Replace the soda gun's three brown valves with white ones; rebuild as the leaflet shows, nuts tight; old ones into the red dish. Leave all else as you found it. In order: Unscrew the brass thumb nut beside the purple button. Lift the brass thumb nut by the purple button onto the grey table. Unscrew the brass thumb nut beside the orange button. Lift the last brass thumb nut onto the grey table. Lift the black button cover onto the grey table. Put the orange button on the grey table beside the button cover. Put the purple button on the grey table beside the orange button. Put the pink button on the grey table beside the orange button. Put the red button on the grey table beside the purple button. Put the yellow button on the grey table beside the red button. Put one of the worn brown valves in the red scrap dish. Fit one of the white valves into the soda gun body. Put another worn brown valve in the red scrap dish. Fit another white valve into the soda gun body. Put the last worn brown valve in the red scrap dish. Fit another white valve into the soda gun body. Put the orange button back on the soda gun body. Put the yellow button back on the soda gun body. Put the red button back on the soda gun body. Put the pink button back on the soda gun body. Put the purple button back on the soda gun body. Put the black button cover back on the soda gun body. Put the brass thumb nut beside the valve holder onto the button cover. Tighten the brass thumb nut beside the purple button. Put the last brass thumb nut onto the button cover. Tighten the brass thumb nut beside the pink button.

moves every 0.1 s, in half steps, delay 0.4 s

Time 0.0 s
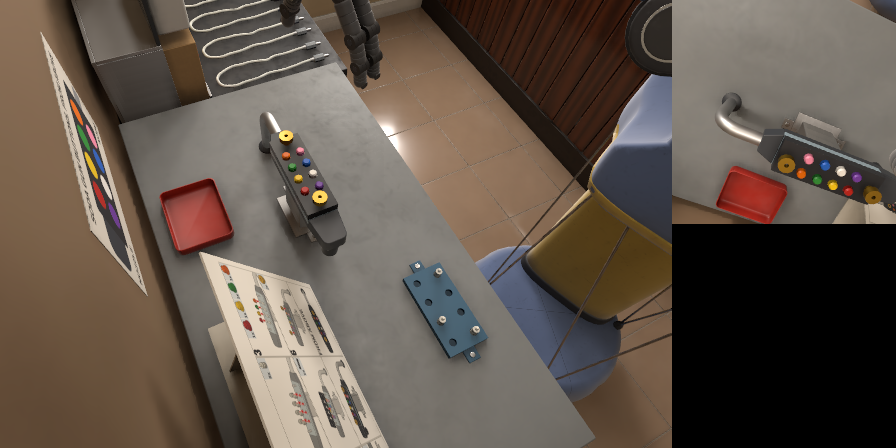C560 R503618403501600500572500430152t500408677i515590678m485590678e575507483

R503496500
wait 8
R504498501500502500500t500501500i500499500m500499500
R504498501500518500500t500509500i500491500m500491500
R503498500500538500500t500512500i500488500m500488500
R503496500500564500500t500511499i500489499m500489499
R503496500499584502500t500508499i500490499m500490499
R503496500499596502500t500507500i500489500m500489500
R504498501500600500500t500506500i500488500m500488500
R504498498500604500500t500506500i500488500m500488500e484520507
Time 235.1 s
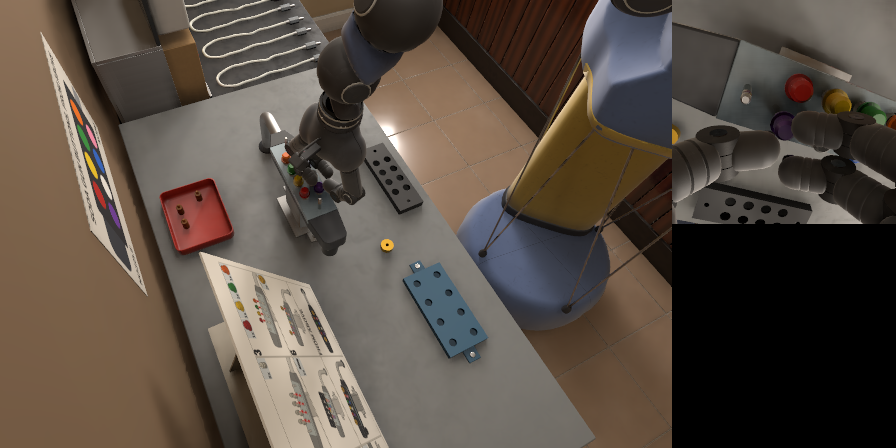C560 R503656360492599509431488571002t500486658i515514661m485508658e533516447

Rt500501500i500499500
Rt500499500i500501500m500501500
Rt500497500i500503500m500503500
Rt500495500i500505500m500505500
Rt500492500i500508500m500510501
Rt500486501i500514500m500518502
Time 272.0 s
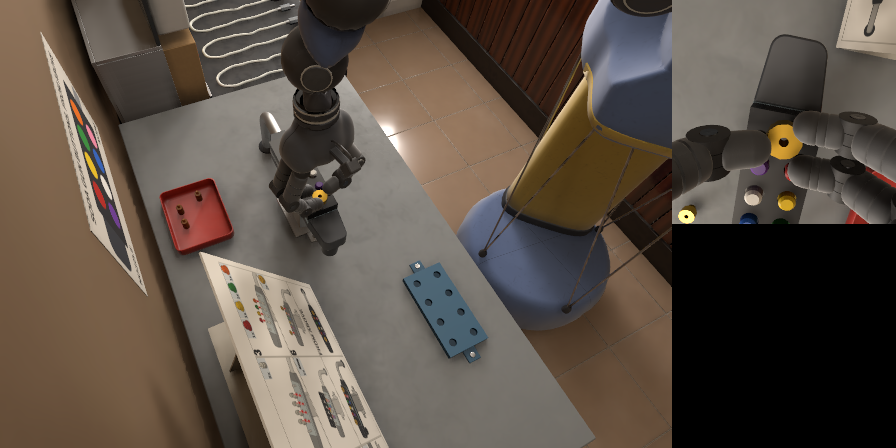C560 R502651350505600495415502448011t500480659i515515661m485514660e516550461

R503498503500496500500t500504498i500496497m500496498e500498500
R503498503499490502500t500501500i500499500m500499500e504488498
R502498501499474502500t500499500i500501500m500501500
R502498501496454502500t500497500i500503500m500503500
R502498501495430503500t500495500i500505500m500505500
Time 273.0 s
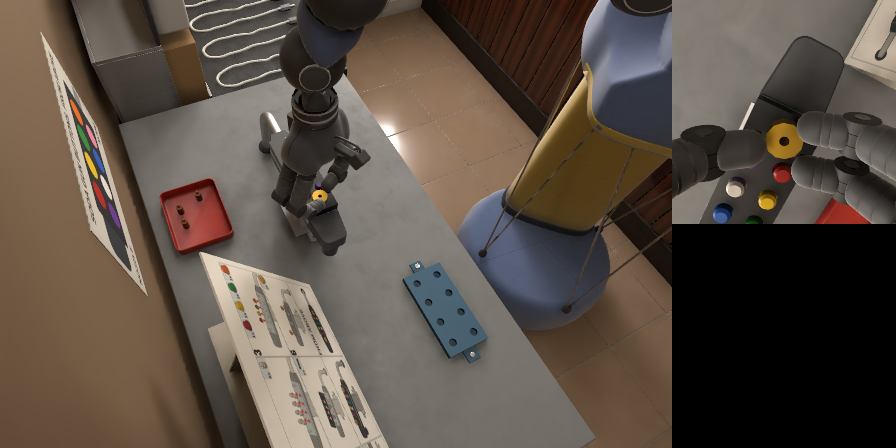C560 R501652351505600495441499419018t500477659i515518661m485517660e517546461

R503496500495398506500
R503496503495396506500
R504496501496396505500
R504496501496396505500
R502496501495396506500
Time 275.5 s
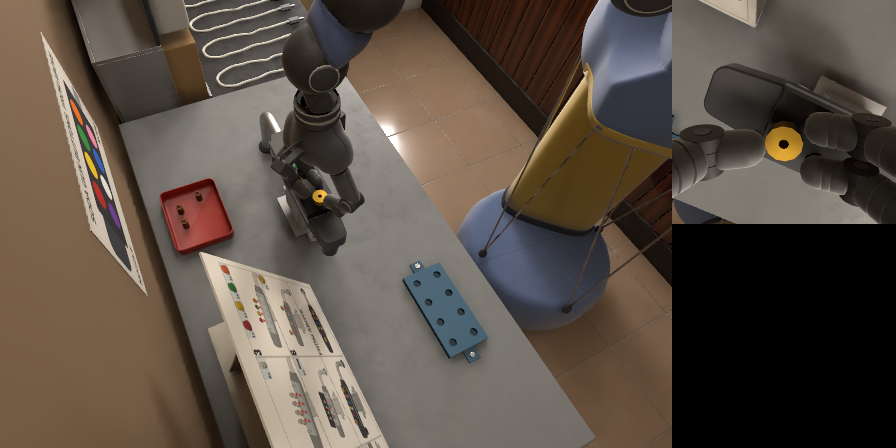C560 R502652350505600495420507560023t500477659i515522660m485522660e544503440

hold
Rt500501500m500499500
R503496500t500505500i500495500m500495500e487514500
R504496498500502500500e482518506
R503496500500506500500t500504500m500495500e483518505
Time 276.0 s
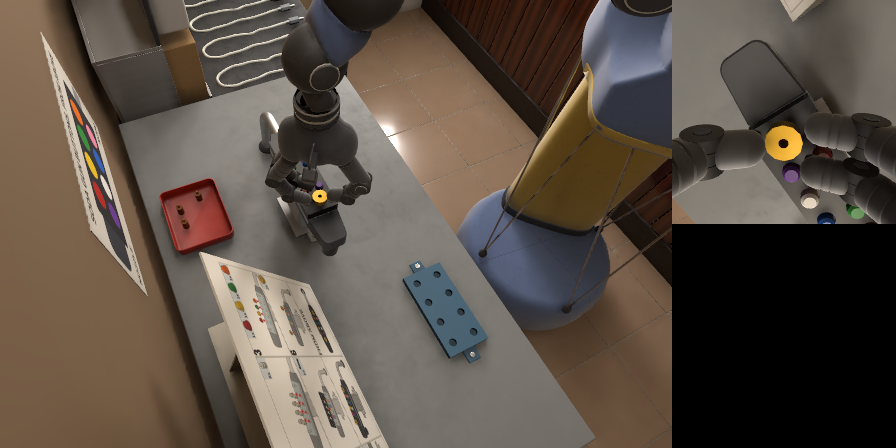C560 R502652351505600495402506518023t500477659i515522660m485522660e548499435

R502498501501512498500t500498500i500495500m500495500e486514501
R502498501501528498500i500495500m500495500
R502498501503546497500i500495500m500495500
R504498501504572495500i500495500m500500499
R504496501505596497500i500495500m500500499
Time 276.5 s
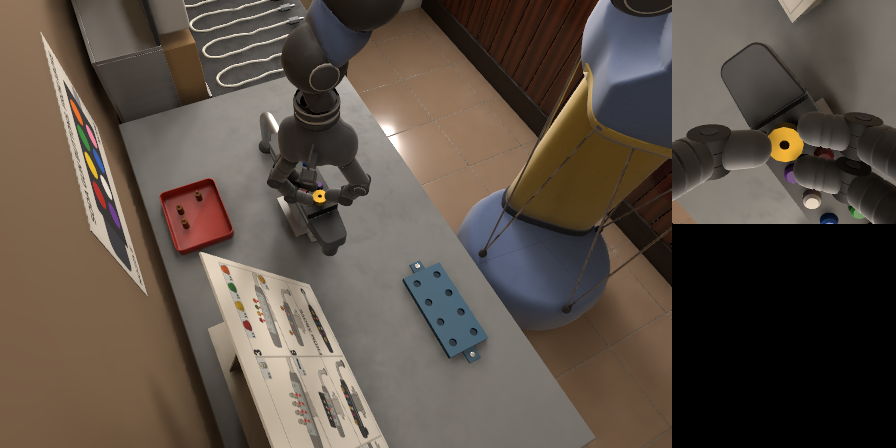C560 R502651350505600495402506521014t500481659i515517660m485517660e547500437

R504496501507606495500t500504499i500499499m500496498
R506498502505608494500t500507497i500498498m500493497
R507498501505606494500t500509496i500496497m500491496
R504498501507606495500
R506498499507604495500t500509496i500495497m500489495
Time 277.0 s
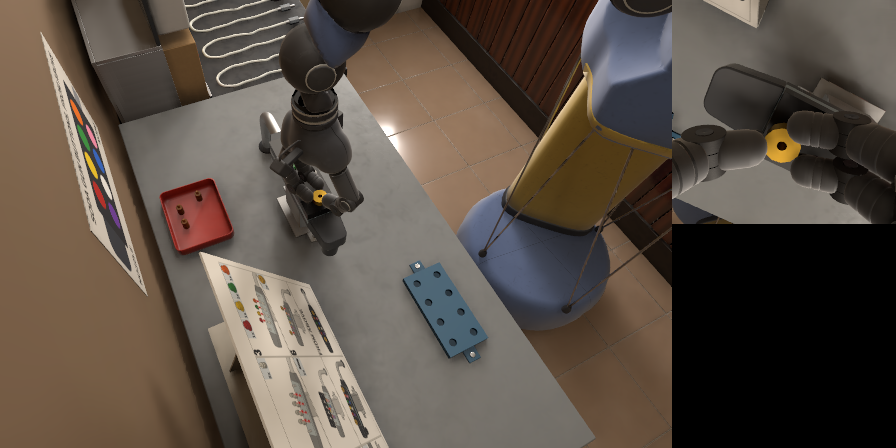C560 R501652350505600495432507573013t500478659i515511660m485516661e542505442

R506498499507604495500
R506498499504602495500
R506498499504602495500
R506498499505604494500
R504498498505604494500
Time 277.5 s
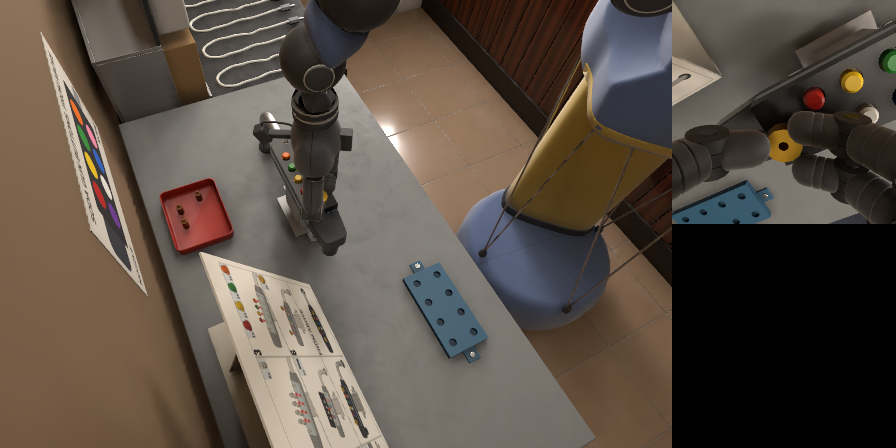C560 R501652350505600495520504598012t500480659i515511660m485516662e534515449

R504498498505604494500
R504498498505604494500
R504498498505604494500
R504498498505604494500
R503498497505602494500
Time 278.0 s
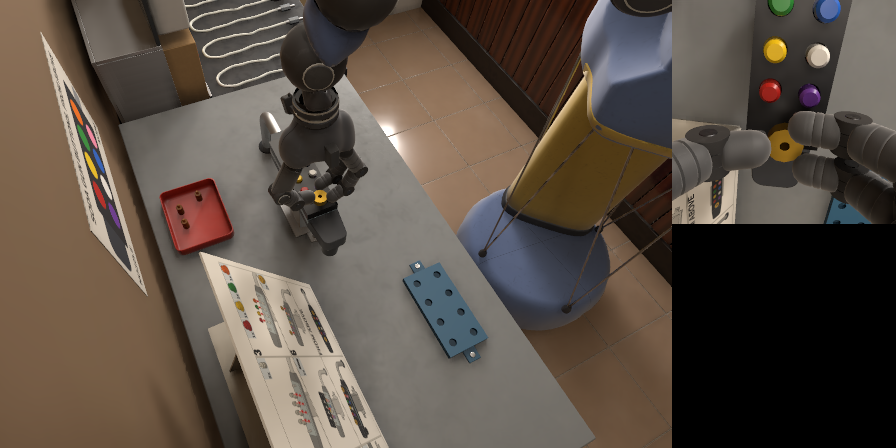C560 R502652351505600495591498542012t500480658i515512660m485517662e528525455

R503498497505604494500t500507497i500494497m500487493
R503498497505602494500
R501498496505602494500
R500498497505604494500
R500498497505602494500
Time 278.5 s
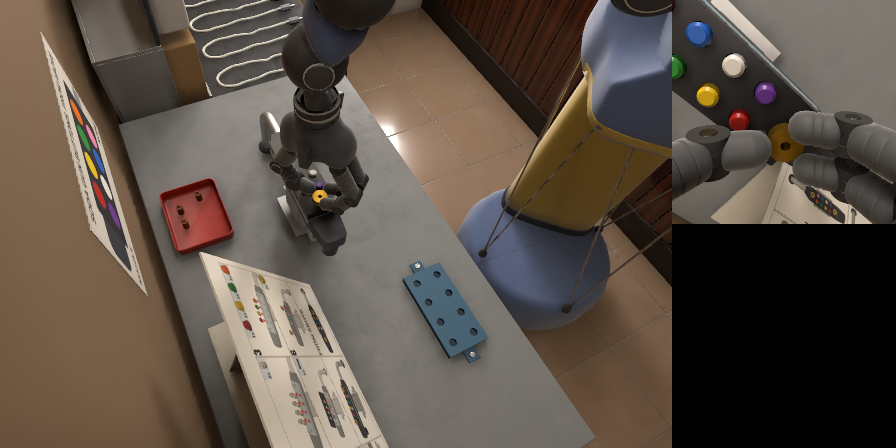C560 R502652351505600495583493444011t500480658i515512660m485517662e522535459

R500500497504600495500
R498500499504600495500
R498498499504600495500
R500500500503600493500
R499500502503600493500
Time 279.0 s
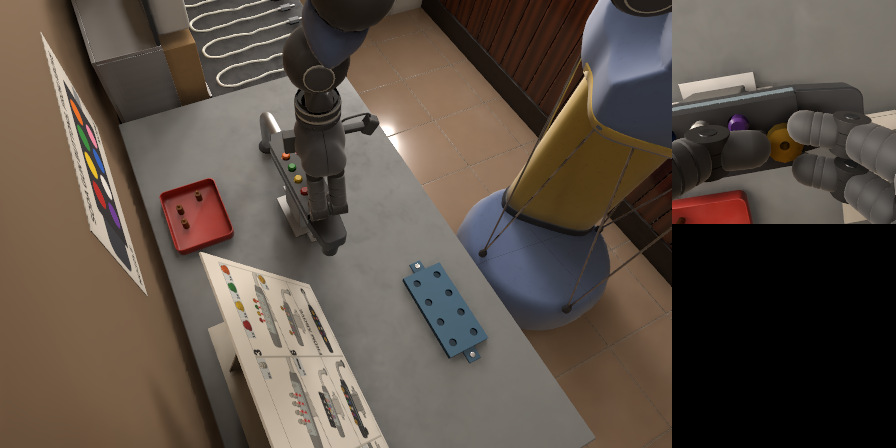C560 R502652350505600495506495400011t500480658i515511661m485516662e519542460

R499500502505600494500
R500500503504584495500
R500500503501548498500
R500500503500516500500
hold
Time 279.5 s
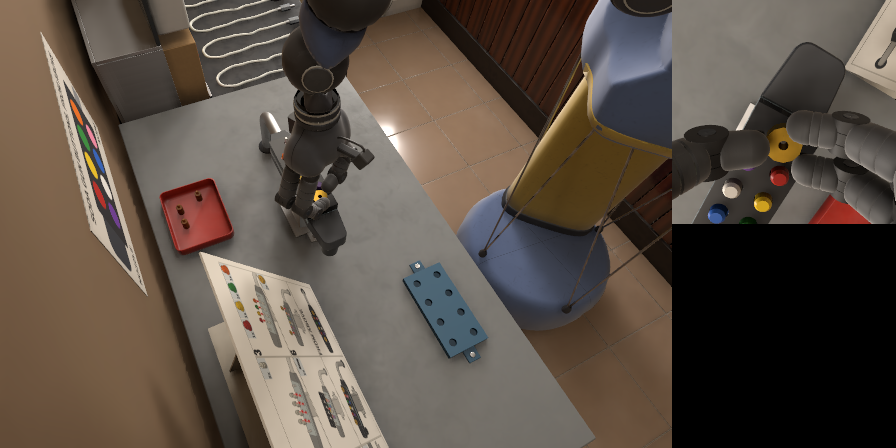C560 R502652350505600495432500427012t500479658i515511661m485516662e517547461

hold
R502496501500500500500
hold
hold
hold
R503496503500500500500
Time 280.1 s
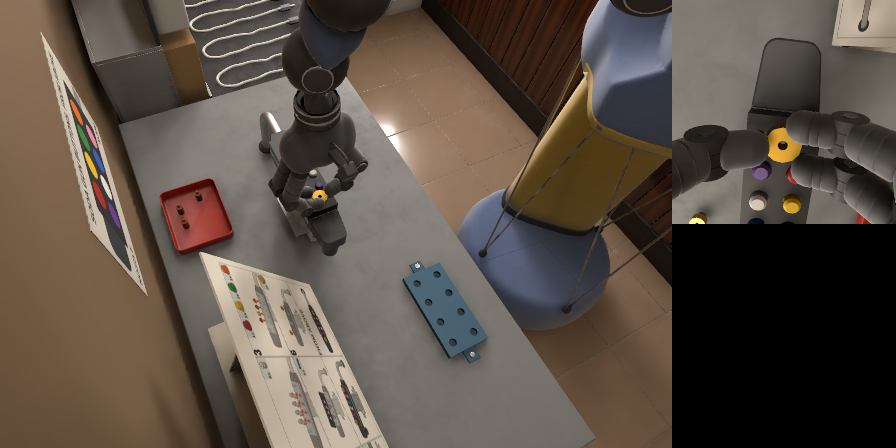C560 R502652350505600495413502451012t500479659i515511661m485516661e516549461

hold
hold
hold
R503496503500500500500
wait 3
R503498503499494502500t500507497i500496497m500489494e500498500
R502500504497488500500t500503499i500498499m500495498e503492503
R502500504497472500500t500499500i500501500m500501500
R502500504497452503500t500498500i500502500m500502500
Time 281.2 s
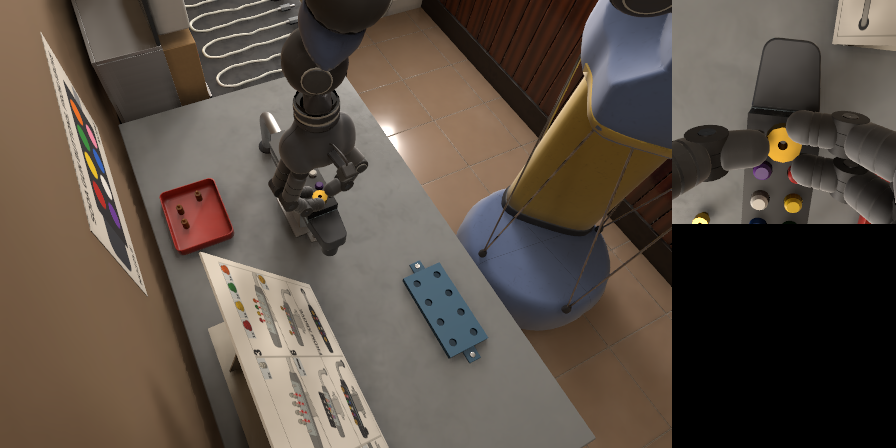C560 R502652350505600496412503452011t500479659i515511661m485516661e516548460

R500500503496428505500t500496500i500503500m500503500
R500498503495410506500t500495500i500504500m500505500
R503496503495402506500t500495500i500511500m500506500
R504496501495400506500t500500499i500511499m500504499
R503496500496398505500t500502500i500506499
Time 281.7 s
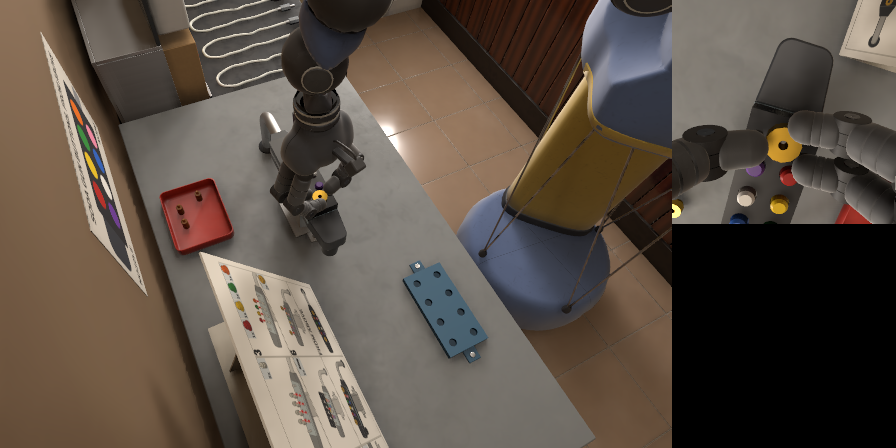C560 R502652350505600495427500432014t500478659i515512661m485517661e517546460

R503496500496398505500t500503500m500500499
R503496503495398506500i500499500
R503496503493398505500
R502496501493398505500
R502498501495398506500
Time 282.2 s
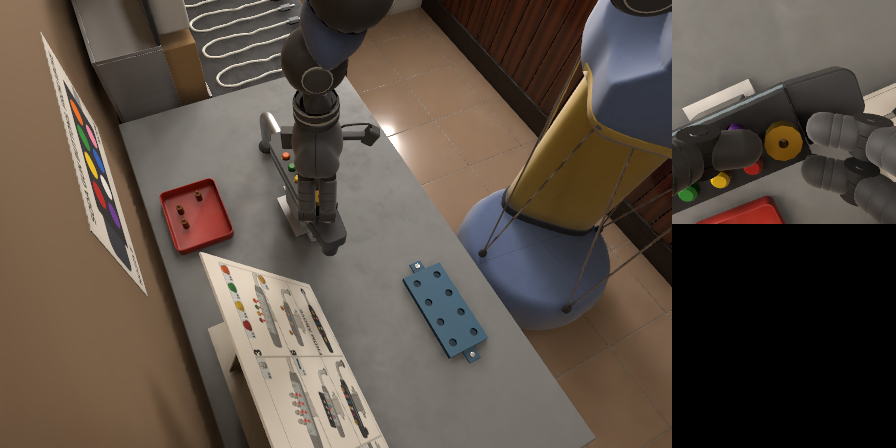C560 R502652350505600496507495400025t500475658i515523660m485522661e520539459

R503496500495396506500
R504496501495396506500
R503496503495398506500
R503496503495398506500
R502496501493398505500
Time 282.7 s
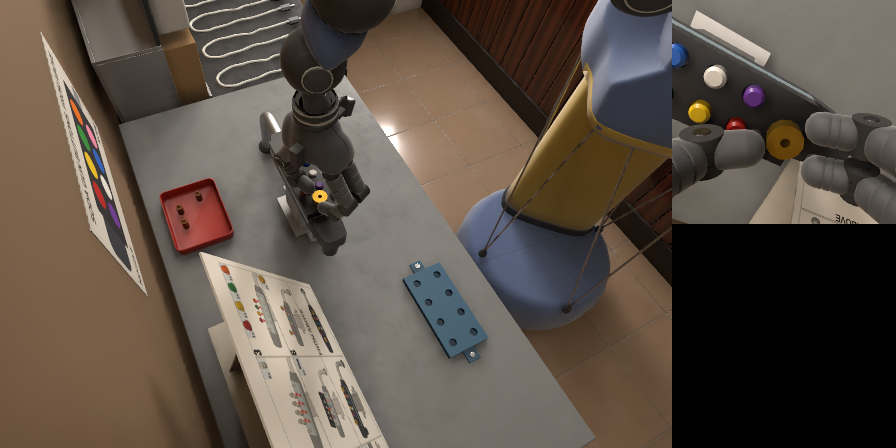C560 R502652350505600495589493455023t500477658i515522660m485522660e525530456

R503496500493396505500
R502496501495396506500
R504496501495396506500
R503496503495396506500
R503496503493396505500
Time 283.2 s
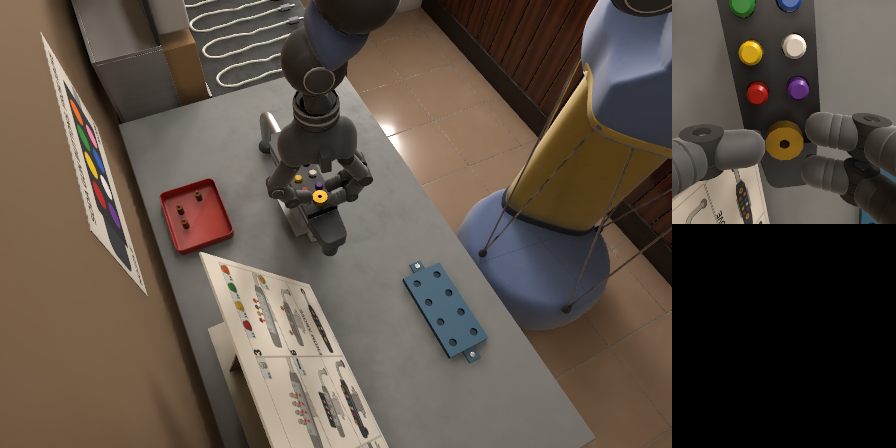C560 R502652350505600495593497536023t500477658i515522660m485522660e529523453

R502496501493396505500
R502496501493398505500e525468469
R503496503495394506500
R504496501495394506500
R504496501493392505500
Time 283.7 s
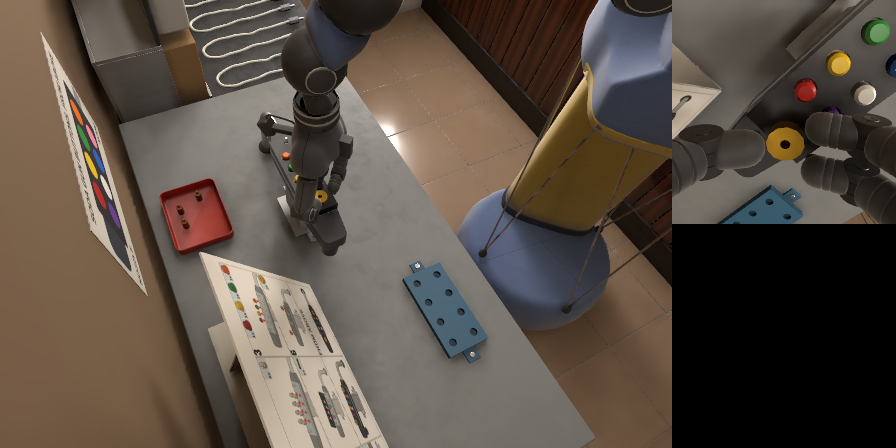C560 R502652350505600495526503597023t500477658i515522660m485522660e535513448

R502496501493390505500
R502496501492392506500
R503496503492392506500
R503496503496416505500
R502496501497456503500
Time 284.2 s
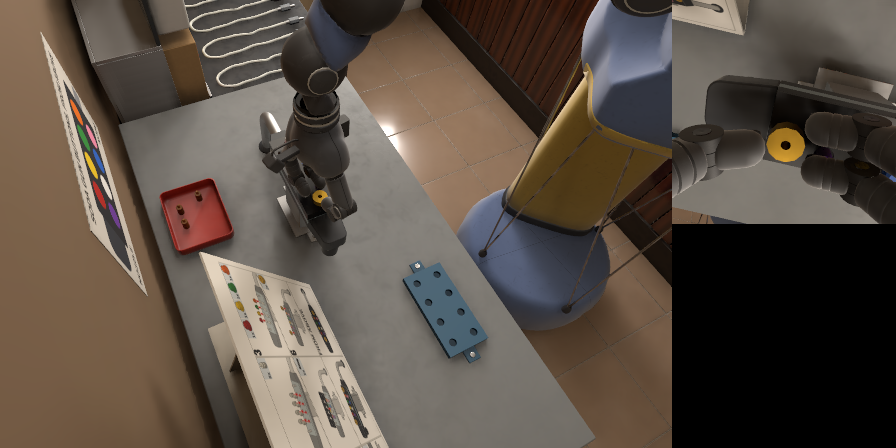C560 R502652350505600496436507576023t500477658i515522660m485522660e543503439

hold
hold
hold
R504494501500502500500t500504500i500495500m500495500e489512501
R504494501500504500500e484516507
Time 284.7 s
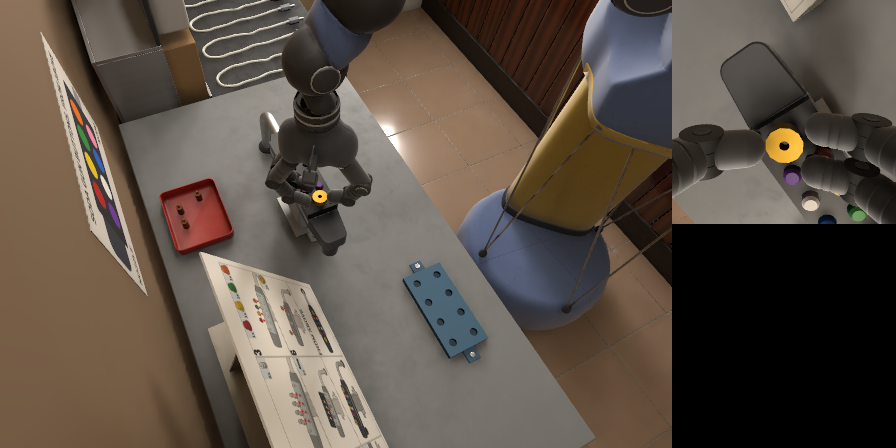C560 R502652350505600495402506517023t500477658i515522660m485522660e550497432

R504496501500506500500t500504500i500495500m500495500e484516507
R502496501501510498500t500503500i500495500m500495500e485514503
R502496501501526498500t500498500i500495500m500495500
R502498501501548498500i500495500m500500499
R503498503504574498500t500501498i500499499m500498498
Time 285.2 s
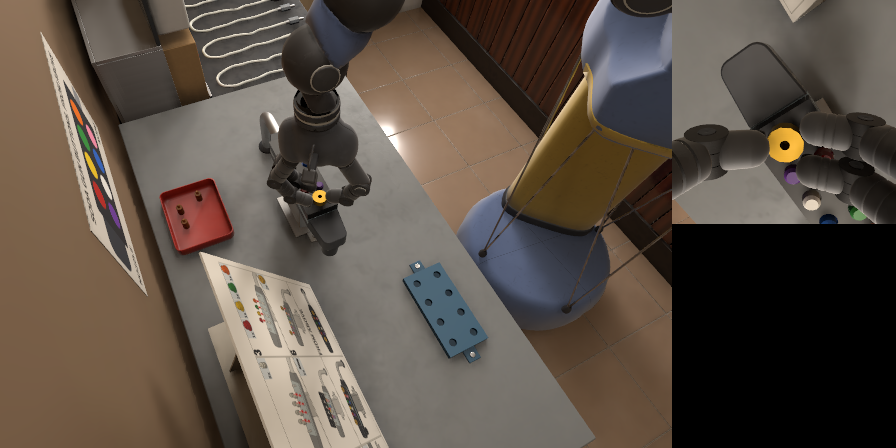C560 R502652350505600495402506519016t500480659i515518660m485518660e549498434

R504498501505596494500t500505498i500498498m500497498
R504498501505606494500t500508497i500496497m500494497
R503496503505606494500i500495497
R503498503507608495500t500508497i500494497m500493497
R504498501507608495500m500492497
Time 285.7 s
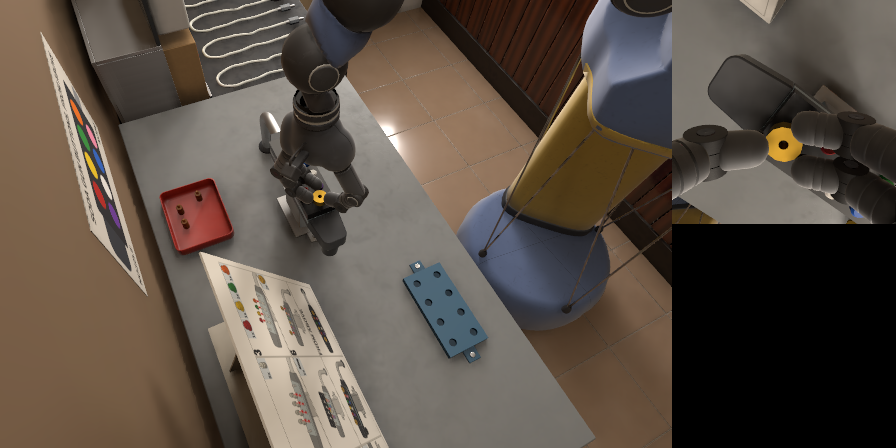C560 R502652350505600495419507558013t500479658i515514660m485516660e546501438

R504498501507608495500
R504498501505606494500m500492496
R504498501505604494500
R504498501505604494500
R504498501507602495500
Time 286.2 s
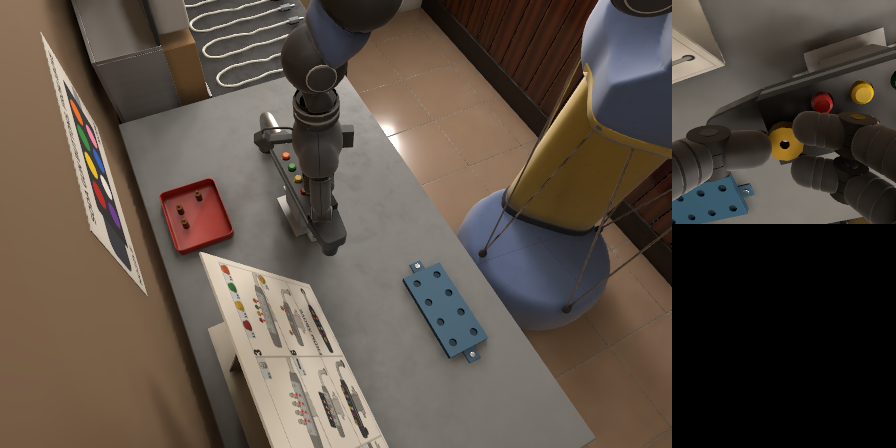C560 R502652350505600495503505600012t500481658i515515660m485516661e537511447

R504498501505604494500
R504498501505602494500
R504498501505602494500
R504498501505604494500
R506498499505604494500
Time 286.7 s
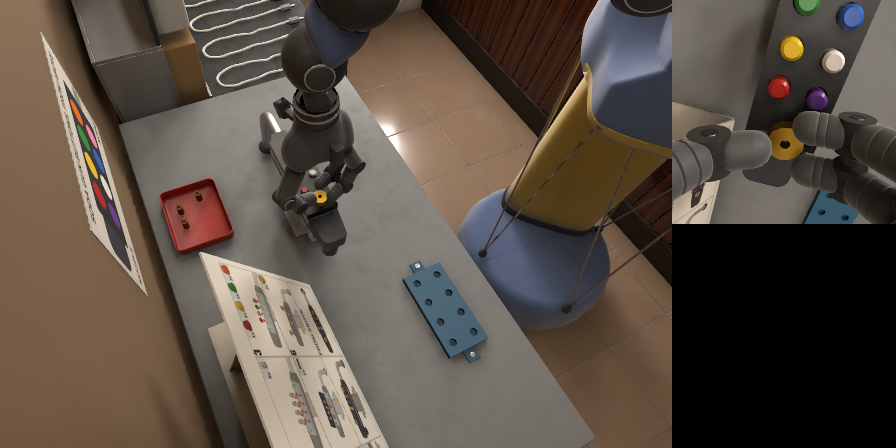C560 R502652350505600495582499557012t500481658i515515660m485516661e530521453

R504498498505604494500
R504498498505604494500
R504498498505604494500
R503498500505604494500
R503498500505602494500
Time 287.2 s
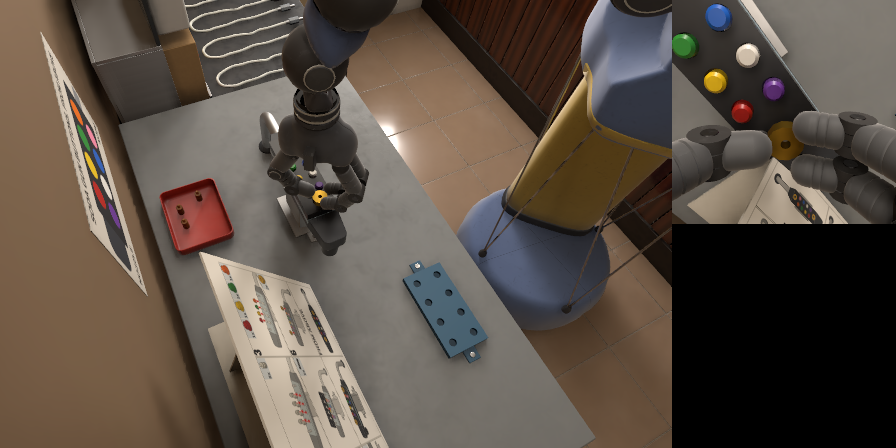C560 R502652351504600495595494468012t500481658i515515661m485516661e525530457

R503498500502602494500
R503498500504604495500
R501498498505604494500
R501498498505600494500
R501500498504600495500
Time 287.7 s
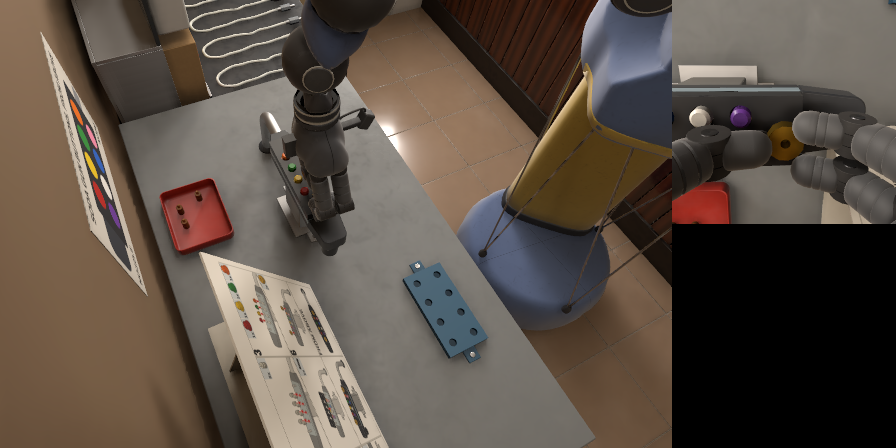C560 R502652351505600495521494402012t500481658i515514661m485515661e520540460

R502500501504600495500
R502498501504598495500
R502498501504578495500
R502498501501540498500
hold
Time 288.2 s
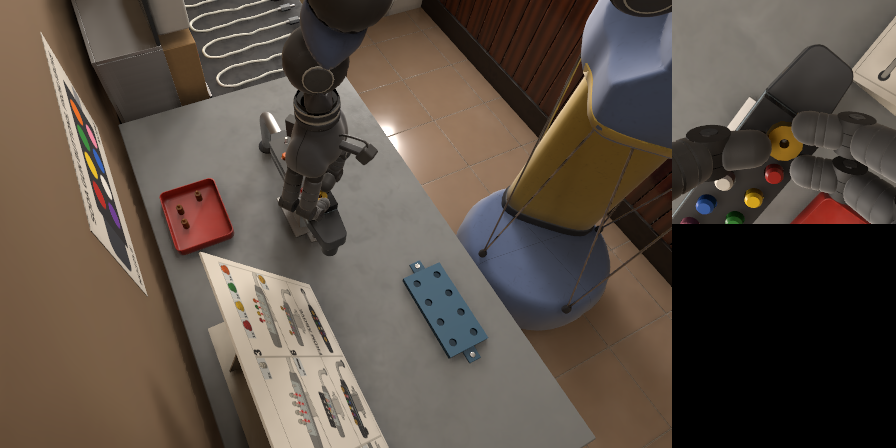C560 R502652350505600495442499418012t500480659i515514660m485515660e518545460

hold
R502498501498496499500t500506497i500496498m500494497e501496498
R502498501500490500500t500502499i500499499m500498499e504488498
R502498501499474502500t500499500i500501500m500501500e505486494
R502498501497454503500t500498500i500502500m500503500
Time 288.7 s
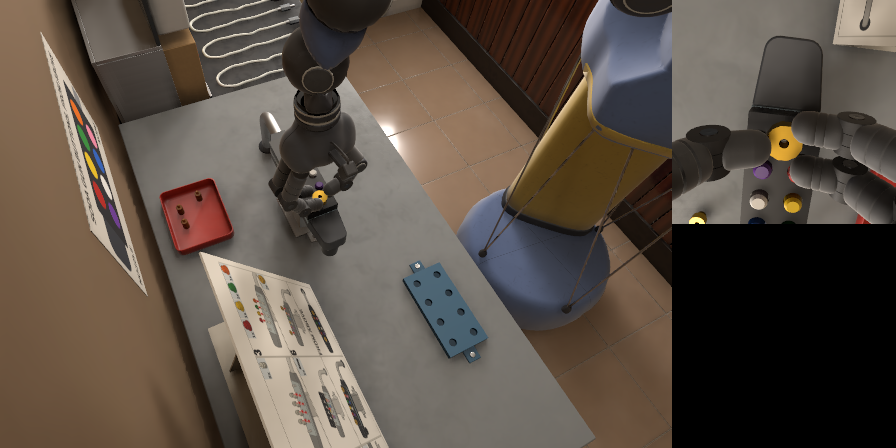C560 R502652350505600495413502451012t500480659i515514660m485515660e517548461

R502498501496430505500t500496500i500504500m500504500
R504498501496410505500t500495500i500505500m500505500
R504496501493402505500t500496500i500506500m500505500
R503496503493400505500t500499500
R502496501495400506500t500501500
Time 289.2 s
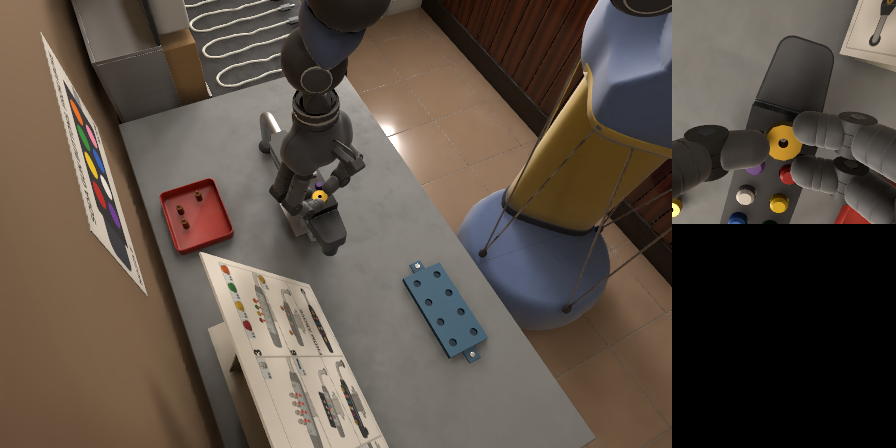C560 R502652350505600495427500432014t500479659i515515660m485516660e518545460

R503496500495400506500t500502500
R504496498495398506500
R503496503495396506500
R503496503495396506500
R503496503495398506500
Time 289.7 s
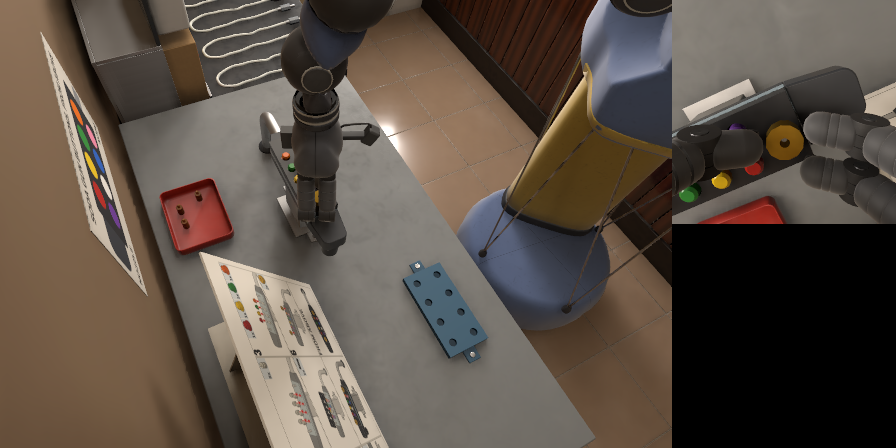C560 R502652350505600495507495400024t500476659i515521660m485522660e520539459

R503496503495396506500
R503496500495396506500
R503496500493396505500
R502496501493398505500e519466480
R503496503495398506500
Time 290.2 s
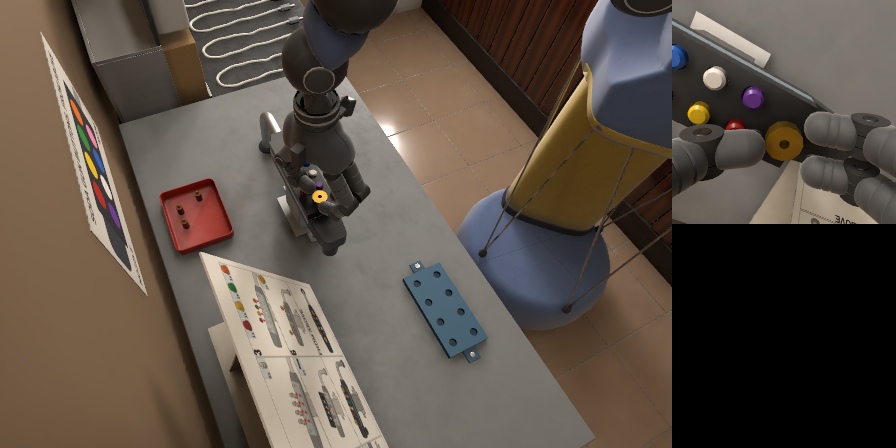C560 R502652350505600495584493447023t500477659i515522660m485522660e524531457

R502496501495398506500
R503496500495398506500
R502496501493396505500
R503496503495394506500
R503496503495396506500
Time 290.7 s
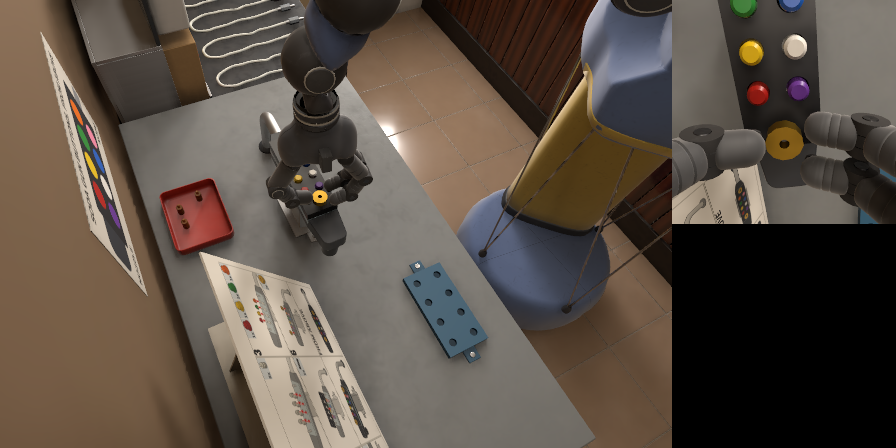C560 R502652350505600495593497537023t500477659i515522660m485522660e530521452

R504496501495396506500
R503496503493394505500
R502498501493390505500
R502496501493390505500
R504496501493394505500
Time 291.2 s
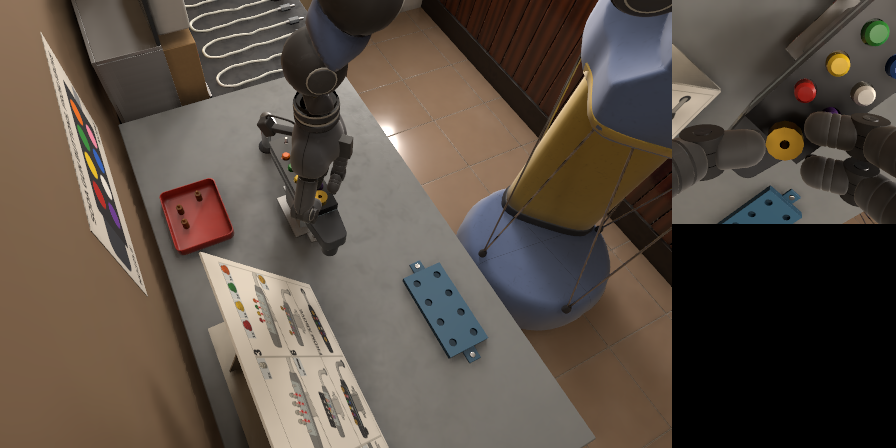C560 R502652350505600496526503597023t500477659i515522660m485522660e537511446

R503496503493394505500
R503496503495392506500
R502496501494392508500
R503496500493418505500e523484465
R502496501496462502500
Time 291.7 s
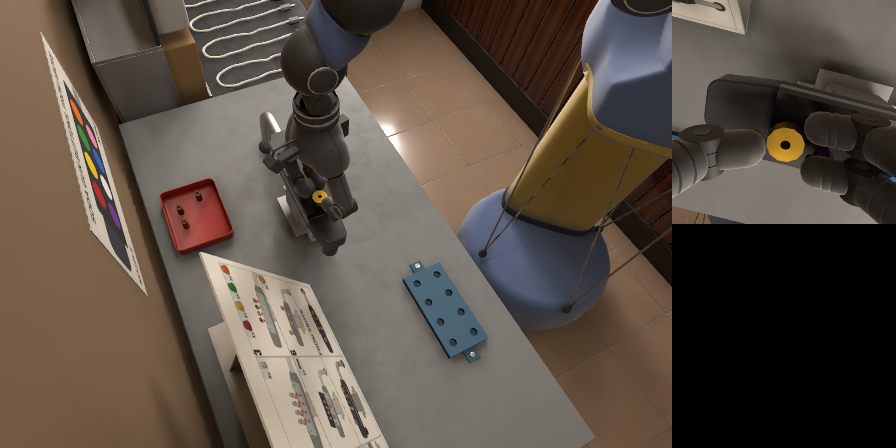C560 R502652350505600495434507575023t500477659i515522660m485522660e545502438

hold
hold
hold
hold
R504496501t500505500i500495500m500495500e485512503
